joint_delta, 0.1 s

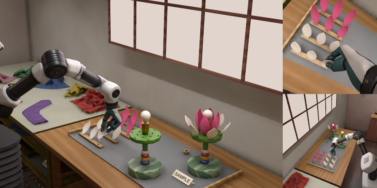R joints -19 140 96 148 -47 12, 478 -404 92, -47 27 -84, 85 -12 -52, 0, tips 15 39 125, 24 51 126, 6 53 126, -10 41 61, -22 40 55. Torso joints 190. Base. Camera -716 -1785 915, 68 65 -33, 69 -72 1

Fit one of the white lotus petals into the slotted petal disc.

R508490466514452387501t501506498i499496499m500498499r500500500l500500500 B500500500
